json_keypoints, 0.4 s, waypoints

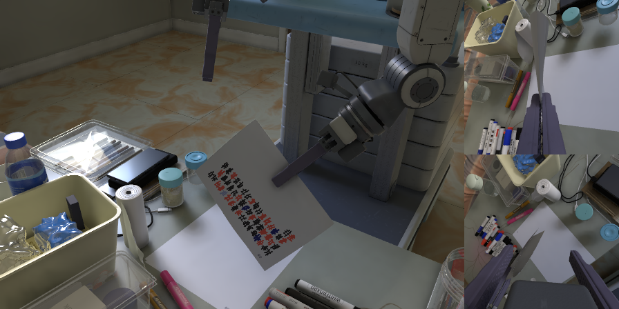R 640 -63 299, 43 14 -89, -69 -58 -43, 80. L 683 118 173, 44 -58 -69, -89 -16 -44, 2. Camera 1172 375 561, -69 -50 -53, -59 81 0
{"right": {"points": [587.7, -80.2, 405.9, 674.1, -34.2, 320.4, 604.9, -92.2, 277.6]}, "left": {"points": [629.9, 187.0, 255.6, 673.4, 115.9, 168.5, 692.6, 119.4, 178.0]}}

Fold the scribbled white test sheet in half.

{"right": {"points": [570.3, -3.5, 397.4, 656.6, 57.8, 322.0, 591.9, 2.7, 269.4]}, "left": {"points": [614.7, 241.4, 215.5, 674.1, 151.7, 161.2, 691.0, 158.5, 172.8]}}
